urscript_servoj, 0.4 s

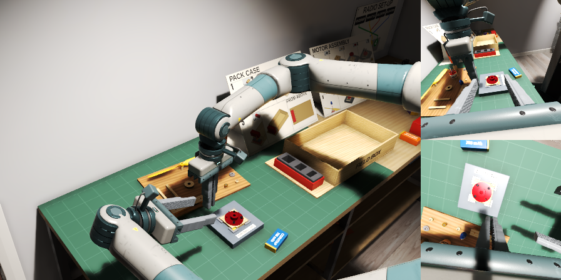R joints 77 28 -91 94 -102 84 -89, 619 -113 72, 0 0 -100, 40 92 0, 6. L joints 49 10 -32 59 -80 104 -85, 610 -9 137, -49 -79 -37, -85 53 0, 70. Torso joints 748. Base. Camera 392 681 835, 23 -80 -56, -95 -31 5
servoj([1.3515, 0.4822, -1.5931, 1.6409, -1.7748, 1.4581, -1.5572]) # right
rq_move(244) # right
servoj([0.8625, 0.1787, -0.5530, 1.0261, -1.3969, 1.8097, -1.4815]) # left
rq_move(116) # left
set_torso([0.748])
set_base([0.000, 0.000, 0.0000])

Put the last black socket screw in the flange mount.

servoj([1.3633, 0.5299, -1.6206, 1.8167, -1.7788, 1.4632, -1.7734]) # right
rq_move(245) # right
servoj([0.8628, 0.1785, -0.5531, 1.0251, -1.3971, 1.8096, -1.4819]) # left
set_base([0.000, 0.000, 0.0002])
